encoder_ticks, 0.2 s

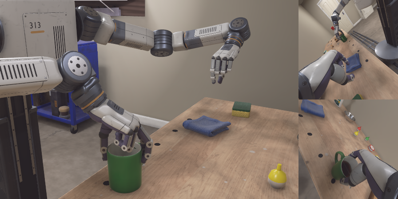R joints 81 53 -93 128 -131 62 -124, 468 -115 77, 0 0 -100, 87 49 0, 70, tips 16 7 125, 24 92 126, 6 92 125, -10 42 56, -22 42 51. L joints 56 59 -35 64 113 -109 -90, 509 426 143, -1 -19 -98, 14 97 -19, 21, tips 15 -22 124, 15 -72 125, 6 -43 74, -10 -40 66, -21 -39 60. Torso joints 717. Base. Camera 817 -603 404, -48 82 -31, 86 50 1
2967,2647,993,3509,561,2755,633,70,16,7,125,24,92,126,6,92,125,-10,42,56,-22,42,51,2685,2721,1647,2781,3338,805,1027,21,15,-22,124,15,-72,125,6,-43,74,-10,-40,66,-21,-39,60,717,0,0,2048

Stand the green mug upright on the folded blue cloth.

2967,2648,993,3509,561,2755,633,55,17,42,119,23,77,127,6,74,123,-10,43,56,-22,42,50,2701,2764,1629,2736,3395,781,1002,21,15,-22,124,15,-72,125,6,-43,75,-10,-40,66,-21,-39,60,718,0,0,2048
